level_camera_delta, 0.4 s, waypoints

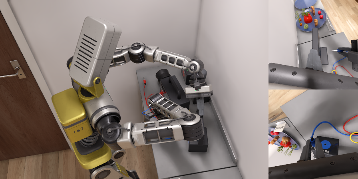R 97 1234 719, 38 81 -45, 6 46 88, 12. L 219 1088 754, 10 72 -69, -91 35 23, 0. Base. Camera 2186, -6 77 64, 100 8 0

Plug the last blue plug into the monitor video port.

R505525515499500500488 L496518502504501502500
